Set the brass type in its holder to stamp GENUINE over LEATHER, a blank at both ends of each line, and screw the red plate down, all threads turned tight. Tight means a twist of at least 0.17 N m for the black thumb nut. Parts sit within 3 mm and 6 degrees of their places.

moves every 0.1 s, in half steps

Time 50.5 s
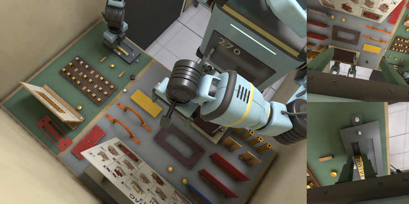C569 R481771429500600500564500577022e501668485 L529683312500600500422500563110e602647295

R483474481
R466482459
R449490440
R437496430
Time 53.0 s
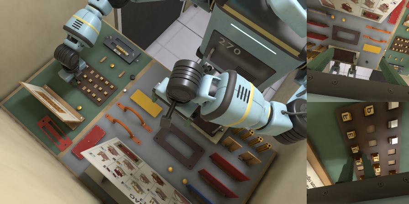C569 R438775381500600500564500576022e483695438 L529683312500600500422500563110e602647295

R500502500
R500502500500500500478
hold
hold
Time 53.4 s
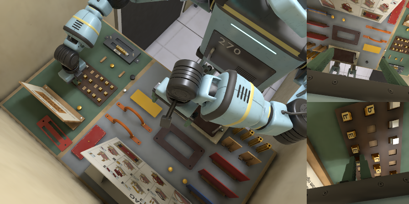C569 R438776380500600500564500577010e483695438 L529683312500600500422500563110e602647295

hold
R500496500
R500484500
R501470502
R509462511
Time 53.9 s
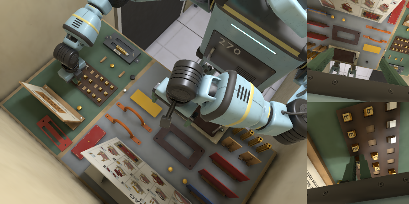C569 R438772381500600500564500577010e482693439 L529683312500600500422500563110e602647295

R518460524
R537474546502500499500
R554492567505500497500
R561500578505500495500
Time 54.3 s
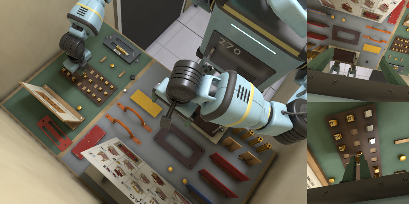C569 R446767390500600502564499576010e484688452 L529683312500600501422500563110e602647295

R562500580504500495500
R564500581504500495500
R564500581
R564500581503500497500
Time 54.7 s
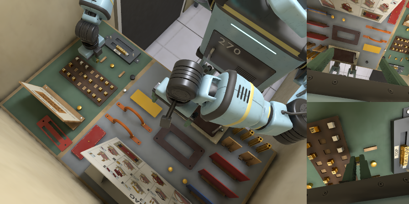C569 R460766408503600504564495576010e490681469 L529683312500600500422500563110e602647295

R564500581505500495500
R563500578505500495500
R560500575
R547504561503500497500e531472538
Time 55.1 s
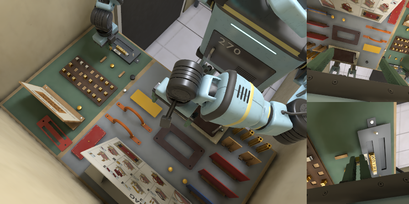C569 R474766425505600507564492576010e497671481 L529683312500600500422500563110e602647295

R532510542
R515518519
R506520508
R501516502
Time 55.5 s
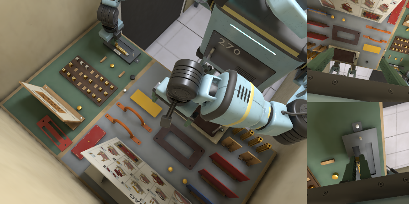C569 R478769431507599508564490576010e500669484 L529683312500600500422500563110e602647295

hold
hold
hold
R500504500
R501508498
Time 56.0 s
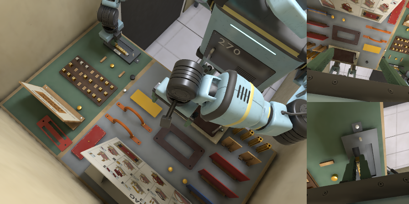C569 R478771431506599508564490576010e499670484 L529683312500600500422500563110e602647295

R501508498
R500506500
R499504498
R499504498
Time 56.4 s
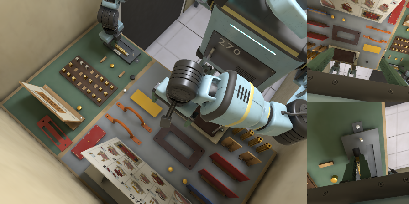C569 R478772431506599508564490576010e499670483 L529683312500600500422500563110e602648295

R501504498497500503500
R502506501491500508500
R502508501489500509500
R502504501490502507500
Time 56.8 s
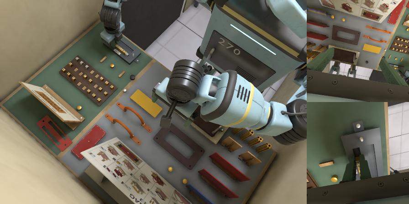C569 R479773431502600503564497577010e500669485 L529683312500600500422500563110e602648295

R502500501
hold
hold
hold
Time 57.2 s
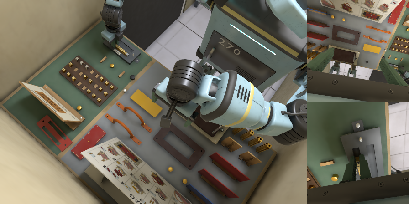C569 R479773431500600500565500576010e501668485 L529683312500600500422500563110e602648295

R500500500499500502512
hold
hold
hold
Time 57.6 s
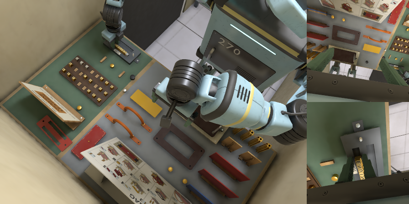C569 R479773431500600500565500576022e501668485 L529683312500600500422500563110e602647295

R500498500
R500486500
R499474496
R495474474
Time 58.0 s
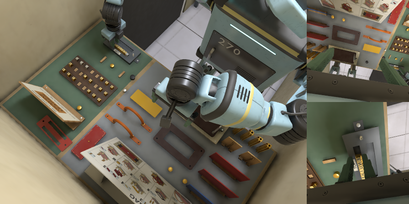C569 R479770430499600500565500576022e502667486 L529683312500600500422500563110e602647295

R493480446
R489490422
R486498409501500498500
R486500402
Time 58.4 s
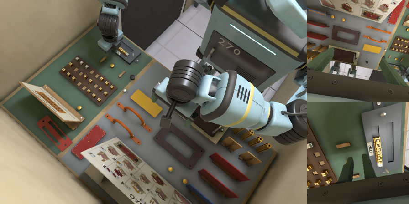C569 R476768412500600500565500576022e495674479 L529683312500600500422500563110e602648295

R486500404
R486500402
R486498402
R486498402e471536421
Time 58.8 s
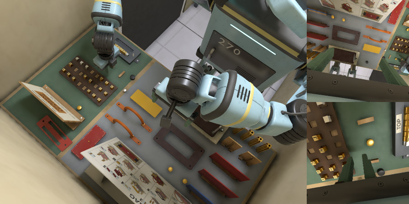C569 R473768391500600500565500576022e487685464 L529683312500600500422500563110e602647295

R486500404500498500500e476530418
R486500409e479528419
R489502416
R491508437
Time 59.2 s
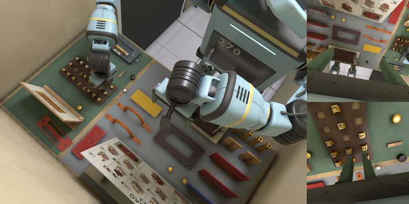C569 R470768371500600501564499577022e483691446 L529684312500600500422500563110e602648295

R492508456
R498520479
R500524494
R500516500
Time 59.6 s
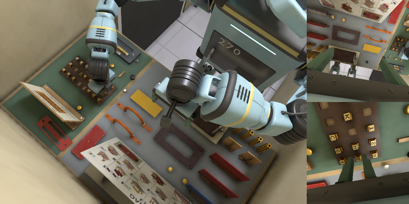C569 R469772367500600500564500577022e482694439 L529683312500600500422500563110e602647295

hold
hold
R499506502
R498514501
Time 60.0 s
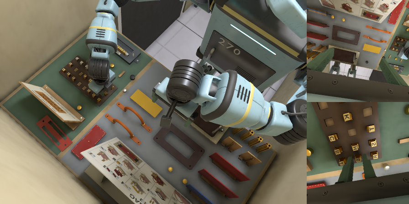C569 R469773367500600500564500577022e483695440 L530683312500600500422500563110e602647295

R498516499
R500512500
R500508500
hold
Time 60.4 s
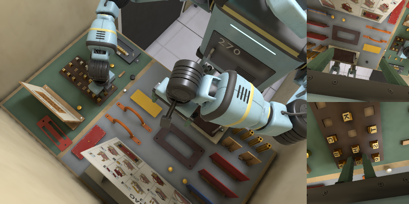C569 R469776367500600500564500577022e483696439 L529683312500600500422500563110e602648295

hold
R502500501500500500478
hold
hold
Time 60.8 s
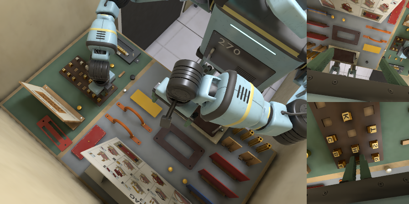C569 R469776367500600500564500577010e483696439 L529683312500600500422500563110e602647295

hold
R500496500
R500484500
R499470502
R500462515
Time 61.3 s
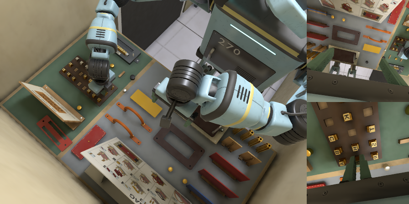C569 R469772368500600500564500577010e483695440 L529683312500600500422500563110e602647295

R503462532
R505476562502500499500
R508492588503500497500
R511498601504500495500
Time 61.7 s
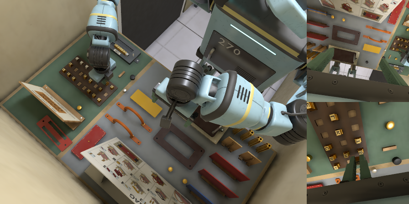C569 R470767380501600501564498577010e484689452 L529683312500600501422500563110e602648295

R510500603
R510500603505500497500
R512500603505500497500
R511500601503500497500
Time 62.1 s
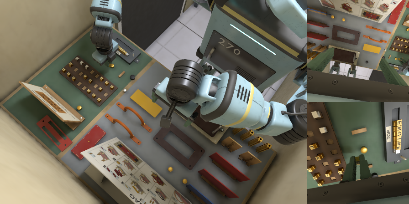C569 R473767403503600504564495577010e490681469 L529683312500600500422500563110e602648295

R510500603505500497500
R510498603505500495500
R510500596
R507504577503502497500
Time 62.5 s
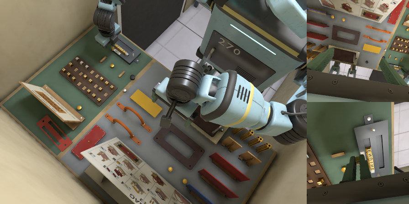C569 R475766426506600507564491576010e498670482 L529683312500600500422500563110e602648295

R506508554e522484525
R502516530502500499500
R499522510
R499516502
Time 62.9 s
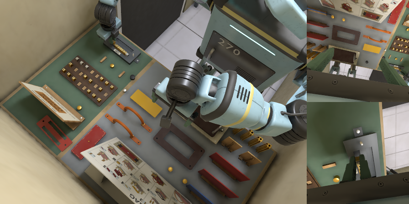C569 R476770433507599508564489576010e500669484 L529683312500600500422500563110e602648294

hold
hold
hold
R502504499
R503508497
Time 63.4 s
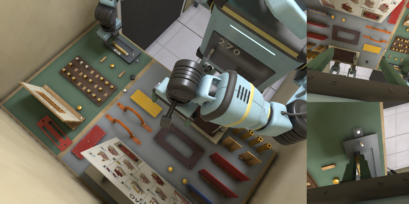C569 R476771433507599508564489576010e500670484 L529683312500600500422500563110e602648294

R502508499
R500506500
R499506498
R499504498498500501500
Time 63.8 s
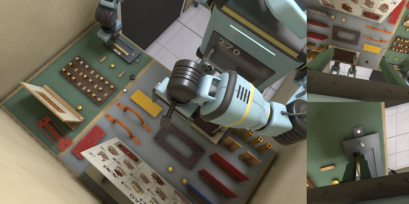C569 R476772433507599508564489576010e499670483 L529683312500600500422500563110e602648294

R501504498495500505500
R500506500491500508500
R502504501491500510500
R502502501491500508500
